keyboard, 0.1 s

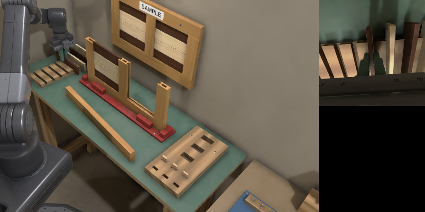R -408 925 1361, 0 100 -1, 68 0 73, 9. Base. Camera 973, 5 66 75, 100 -8 0

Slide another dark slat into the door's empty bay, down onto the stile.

> r9 x9
